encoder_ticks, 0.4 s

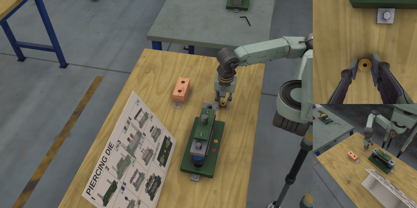R joints 105 94 -80 139 -80 94 -56, 480 -182 21, 0 0 -100, 100 1 0, 29. Torso joints 591. Base. Camera 392 777 1048, 27 -63 -73, -95 -30 -8
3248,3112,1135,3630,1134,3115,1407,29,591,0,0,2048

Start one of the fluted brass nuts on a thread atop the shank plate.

3245,3125,1172,3624,1169,3130,1387,0,591,0,0,2048
